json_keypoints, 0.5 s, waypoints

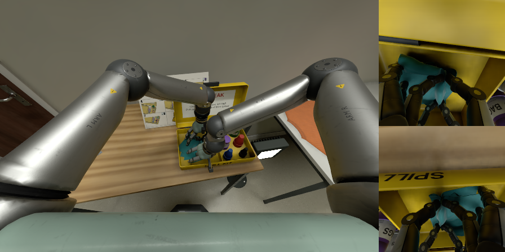R 423 -74 24, 25 7 -97, -18 98 3, 1, tips 0 -11 145, 23 78 145, 0 7 147, -23 78 145. L 520 -61 23, -14 -1 -99, 17 -99 -1, 0, tips 0 15 144, 23 -79 145, 0 -2 145, -23 -78 145. Base. Head 0 52. Camera 130 -1 649, 61 0 -79, 0 -100 0
{"right": {"points": [392.9, -83.0, 139.4, 424.4, -84.4, 23.2, 420.8, -64.2, 23.8], "thumb": [0.0, -11.1, 145.1], "index": [23.0, 77.9, 145.0], "middle": [0.0, 7.1, 147.0], "ring": [-23.0, 78.4, 145.1]}, "left": {"points": [536.8, -60.3, 142.3, 521.8, -71.2, 23.3, 518.4, -51.5, 23.6], "thumb": [0.0, 15.2, 143.9], "index": [23.0, -78.6, 144.5], "middle": [0.0, -1.6, 144.6], "ring": [-23.0, -77.9, 145.3]}, "base": [0.0, 0.0, 0.000], "head": [0.002, 0.906]}

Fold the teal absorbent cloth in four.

{"right": {"points": [392.3, -83.7, 138.9, 423.3, -85.0, 22.5, 419.8, -65.3, 23.1], "thumb": [0.0, 3.0, 139.4], "index": [23.0, 77.6, 145.4], "middle": [0.0, -14.7, 136.2], "ring": [-23.0, 78.5, 144.9]}, "left": {"points": [537.3, -59.6, 141.5, 522.1, -70.1, 22.5, 518.7, -50.4, 22.9], "thumb": [0.0, 4.4, 139.2], "index": [23.0, -77.9, 145.1], "middle": [0.0, 13.5, 136.4], "ring": [-23.0, -78.4, 144.9]}, "base": [0.0, -0.1, 0.000]}
